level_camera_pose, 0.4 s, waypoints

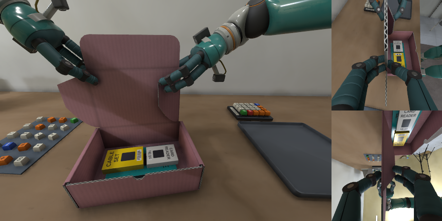R -1 79 298, -83 54 -14, 17 0 -99, 25, tips 0 -19 143, 12 20 145, -12 25 145. L -163 67 280, 64 76 7, 10 0 -99, 0, tips 0 7 145, 12 -8 147, -12 -7 146. Base. Head 0 28. Camera 274, 0 47 88, 100 0 0
R500520325417554486517500401025t500500500i500500500m500500500 L459517320564576507510500401000t500500500i500500500m500500500 B500500500 E500500

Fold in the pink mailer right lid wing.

R500520325417554486517500401009t500509499i500491499m500493500 Lt500480489i500517491m500515493
